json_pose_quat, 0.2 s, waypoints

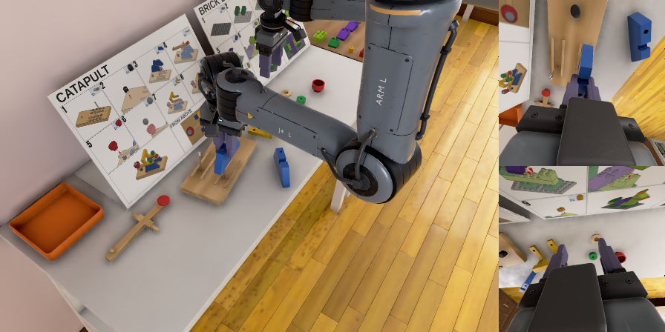R 400 -203 108, 0 0 -100, 0 -100 0, 60. L 334 145 111, 0 0 -100, -99 -11 0, 17. Base. Camera -43 705 782, 33 -59 -73, -87 -50 1
{"right": {"position": [0.400, -0.203, 0.108], "rotation": [0.001, 1.000, 0.000, 0.000], "gripper": 0.060}, "left": {"position": [0.334, 0.145, 0.111], "rotation": [0.002, -0.745, 0.667, 0.000], "gripper": 0.017}, "base": [0.000, 0.000, 0.000]}

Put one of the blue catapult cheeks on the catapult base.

{"left": {"position": [0.333, 0.145, 0.085], "rotation": [0.004, -0.745, 0.667, -0.005], "gripper": 0.000}}
